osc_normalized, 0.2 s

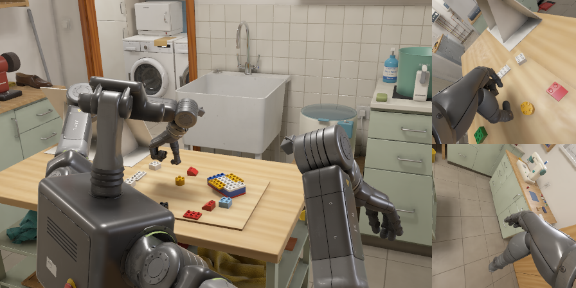R 330 -407 232, 0 1 -100, 98 -20 0, 96, tips 15 -12 123, 21 106 124, 4 106 125, -13 107 122, -28 104 102. L 464 388 81, 1 -1 -100, 31 -95 1, 21, tips 16 -22 106, 17 -72 108, 6 -44 75, -10 -40 66, -21 -38 60. Base. Camera -296 -776 687, 60 71 -36, 76 -65 -3

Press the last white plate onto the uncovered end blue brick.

[-0.002, 0.001, 0.001, 0.000, 0.000, 0.000, -1.00, 0.000, 0.000, 0.000, 0.000, 0.000, 0.000, 0.000, 0.000, 0.000, 0.000, 0.000, 0.000, 0.000, 0.000, 0.000, -0.131, 0.304, -0.008, 0.003, 0.003, 0.141, 0.56, 0.000, 0.000, 0.000, 0.000, 0.000, 0.000, 0.000, 0.000, 0.000, 0.000, 0.000, 0.000, 0.000, 0.000, 0.000, 0.000, 0.000, 0.000]
